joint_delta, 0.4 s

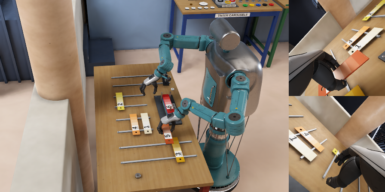R joints 96 24 -94 107 51 -83 86, 519 -49 120, -1 -1 -100, 100 1 -1, 51, tips 15 14 124, 21 80 125, 4 80 126. L joints 91 69 -97 128 45 -65 70, 471 276 86, 1 1 -100, -100 0 -1, 40, tips 15 -18 124, 21 -72 125, 4 -74 125. Torso joints 297. Base. Camera 822 1532 1333, -13 -78 -61, -99 15 2

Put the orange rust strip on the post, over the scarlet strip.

R462495494303489634367501t500500500i500500500m500500500 L538364545567540333623485t501484497i499511498m500505499
